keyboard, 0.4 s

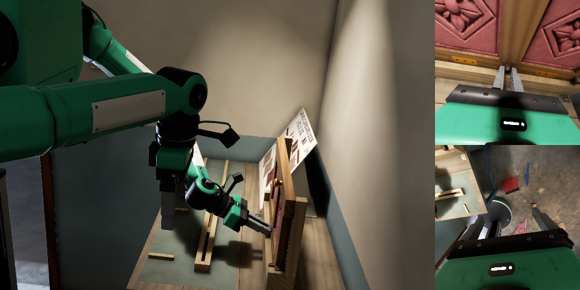R -50 380 687, 0 100 0, -8 0 -100, 110. L 183 642 1059, 90 43 -7, -8 0 -100, 15. Base. Camera 1519, 3 35 93, 100 -7 0

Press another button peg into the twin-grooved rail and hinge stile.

R> d1 L> a6 f1 z15
